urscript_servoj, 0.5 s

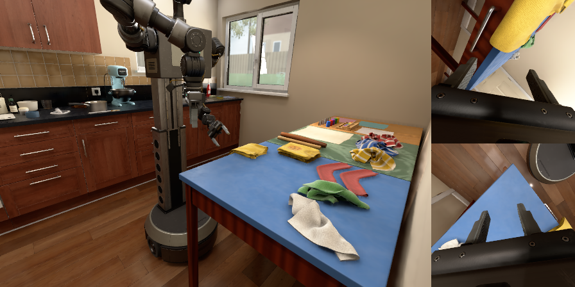R joints 102 32 -122 108 -63 2 104, 494 -251 1083, 0 0 -100, -87 49 0, 50. L joints -41 -2 -12 107 -3 0 -73, 297 121 890, 89 -25 -38, 45 38 81, 90. Torso joints 935. Base. Camera 1112 -724 1266, -68 66 -33, 69 72 2
servoj([1.7821, 0.5544, -2.1314, 1.8889, -1.0955, 0.0343, 1.8072]) # right
rq_move(139) # right
servoj([-0.7155, -0.0363, -0.2180, 1.8693, -0.0530, 0.0002, -1.2680]) # left
rq_move(46) # left
set_torso([0.935])
set_base([0.000, 0.000, 0.0000])

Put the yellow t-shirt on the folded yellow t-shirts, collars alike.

servoj([-0.7740, -0.0719, -0.2115, 1.8099, 0.1376, 0.2081, -1.6410]) # left
set_base([0.000, 0.000, 0.0001])
